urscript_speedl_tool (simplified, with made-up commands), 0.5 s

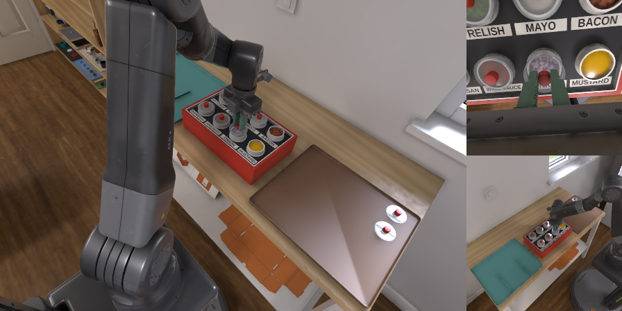R 58 559 591, 0 100 0, 70 0 -72, 16. Base. Camera 689, 5 77 64, 100 -7 0

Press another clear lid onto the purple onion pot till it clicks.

speedl(in_tool([0.001, -0.001, 0.019, 0.00, 0.00, 0.00]), a=5)
rq_move(236)
set_base([0.000, 0.000, 0.000])
